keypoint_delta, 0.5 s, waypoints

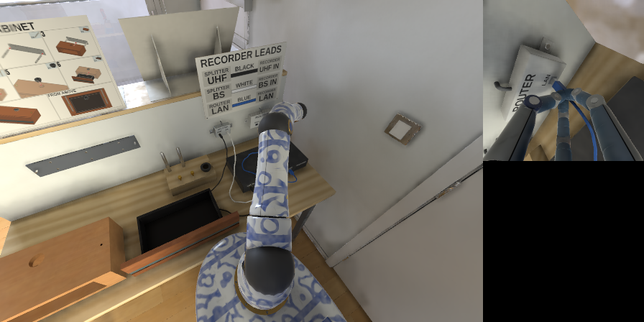R 161 640 839, -31 73 61, 32 69 -65, 0, tips 0 -3 145, 6 4 146, -8 4 146. Base. Camera 1568, 0 75 66, 100 0 0

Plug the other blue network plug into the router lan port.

R490499516489472528518530474t500527479i465479465m534481467 B500500500
